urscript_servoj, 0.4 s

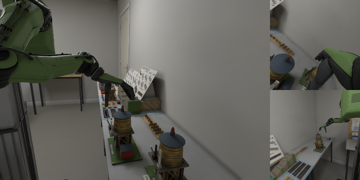R joints -31 57 141 -69 57, 370 -327 305, 19 -19 -96, 96 -18 23, 96, tips 15 -13 123, 21 102 125, 4 106 125, -12 106 122. Torso joints 911. Base. Camera 147 -915 524, 44 86 -26, 89 -45 3
servoj([-0.5404, 0.9996, 2.4640, -1.2062, 1.0033])
rq_move(0)
set_thumb([0.015, -0.013, 0.123])
set_index([0.021, 0.102, 0.125])
set_middle([0.004, 0.106, 0.125])
set_ring([-0.012, 0.106, 0.122])
set_torso([0.911])
set_base([0.000, 0.000, 0.0000])

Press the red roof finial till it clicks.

halt
